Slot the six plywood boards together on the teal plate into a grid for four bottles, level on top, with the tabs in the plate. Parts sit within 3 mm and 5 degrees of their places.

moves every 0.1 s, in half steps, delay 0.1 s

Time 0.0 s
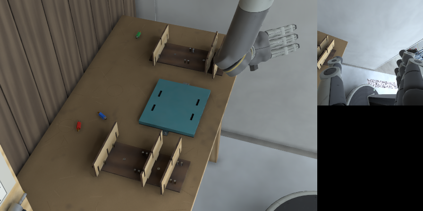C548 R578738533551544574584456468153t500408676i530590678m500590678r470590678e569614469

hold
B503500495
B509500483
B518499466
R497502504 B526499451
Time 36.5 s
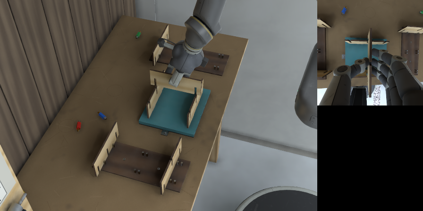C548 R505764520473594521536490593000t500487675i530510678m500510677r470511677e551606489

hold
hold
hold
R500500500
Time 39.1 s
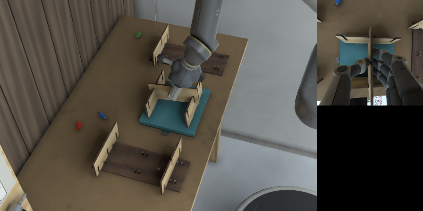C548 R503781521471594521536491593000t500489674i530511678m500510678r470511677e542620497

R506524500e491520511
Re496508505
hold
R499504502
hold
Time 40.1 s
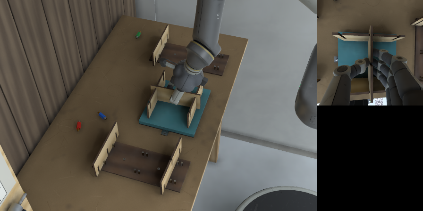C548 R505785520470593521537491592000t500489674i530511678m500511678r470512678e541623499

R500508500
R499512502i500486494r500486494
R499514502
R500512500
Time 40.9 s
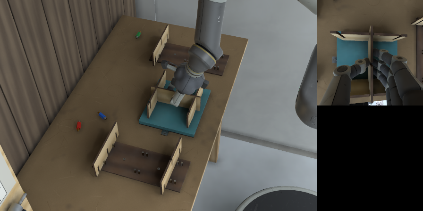C548 R505787520469592522537491592000t500489674i530511678m500511678r470512678e540626500

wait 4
R499508502t500511495i500493497m500493497r500493497
R499500502t500500499i500499500m500499500r500499500
R499500502t500499500i500501500m500501500r500501500
R500500500t500498500i500503500m500503500r500503500
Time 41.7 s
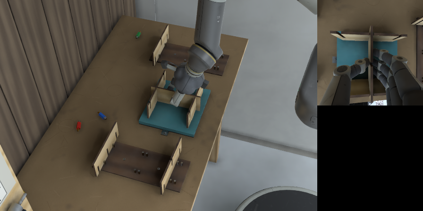C548 R505787520469593522537491592000t500488674i530511678m500511678r470512678e540625500

Rt500497500i500504500m500504500r500504500
Rt500492501i500510500m500509500r500508500
Rt500489501i500508500
R499482502t500492501
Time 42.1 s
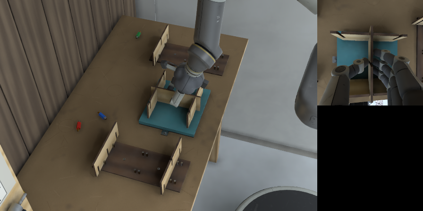C548 R505787520470593521537491592011t500483674i530518678m500517678r470518678e540625500

R499456502500502500500t500496501
R499430510500506500500
R497412521500514500500
R493420539500524500500
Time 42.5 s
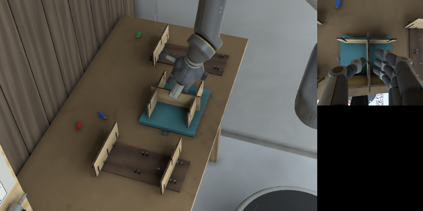C548 R505776522470593522540491591021t500477676i530522678m500521678r470521678e544617497

R488444553500532500500t500501500i500498500m500498500r500499500
R486472562501536498500t500502499i500498499
R485490563501538498500t500501500i500499500m500499500
R485500563502538501500t500502499i500498499m500499499r500498499
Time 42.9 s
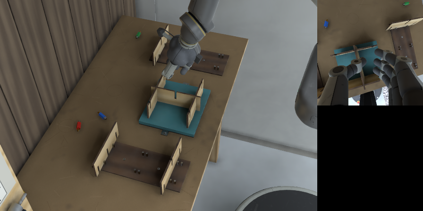C548 R503765532475593528558491581020t500477676i530521678m500520678r470521678e547610488

R487502563502538501500t500505499i500497499m500497499r500497499
R489500565501538498500t500500501i500499500m500501500r500499500
R486500562501538498500m500501501
R483500562503538500500t500498501i500501501
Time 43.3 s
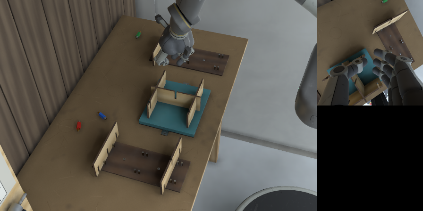C548 R500765548486593534581491558016t500480675i530519677m500519678r470519678e539617480

R486500565503538500500
R489500565503538500500
R487500563503538500500
R485500563503538500500
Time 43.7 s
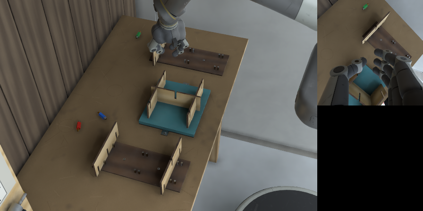C548 R497765562497593538594491531019t500478676i530519678m500520678r470519678e530630472

R486500565502536501500
R489500565500536500500
R489500567501538498500
R486506565503538500500
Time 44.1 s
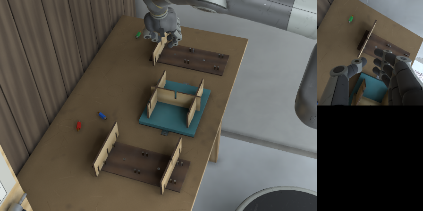C548 R494765574506592538599490507019t500478676i530519678m500520678r470519678e524646473

R486512565502538501500
R487520563502536501500
R490528560502534501500
R492532546500526500500
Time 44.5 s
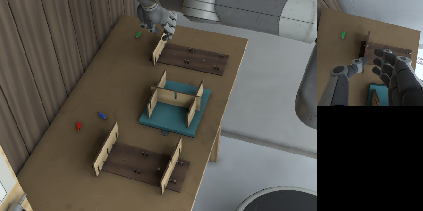C548 R492767588518592535597490478019t500478676i530519678m500520678r470519678e522663485

R494528532500516500500
R496516517502508501500
R498506506
hold
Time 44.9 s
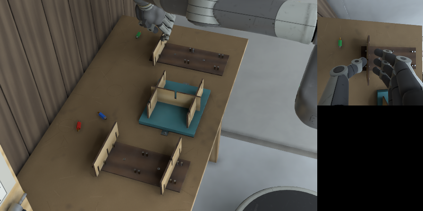C548 R490773596523592532593489464019t500478676i530519678m500520678r470519678e525675496

hold
R500518500
R500536500
R500548500
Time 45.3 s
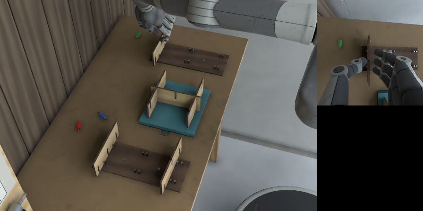C548 R490776596523592532593490464019t500478676i530519678m500520678r470519678e525676496

R499548502t500504500i500495500m500495500r500496500
R500542500t500505500m500494500r500495500
R500532500t500505500i500494500m500494500
R500518500t500505500i500494500m500494500r500495500
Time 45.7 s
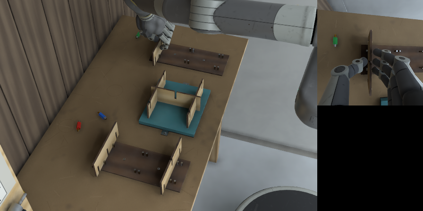C548 R490786596523592532593490464012t500481676i530516678m500516679r470516678e527683499

Rt500505500i500494500m500494500r500495500
Rt500505500i500494500m500494500r500495500
Rt500502500i500495500m500494500r500495500
Rt500505498i500497498m500496498r500498499
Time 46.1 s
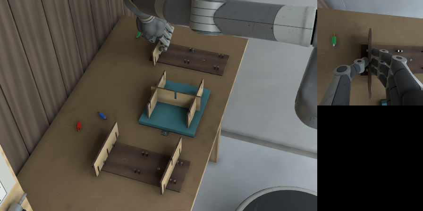C548 R490787596523592532593490464003t500485677i530510679m500511679r470512678e527685499

Rt500515493i500493496m500492496r500493497
R500496500t500524488i500488494m500488494r500489495
R501476498t500527486i500487494m500486494r500487494
R501448496500498500500i500486494m500486493
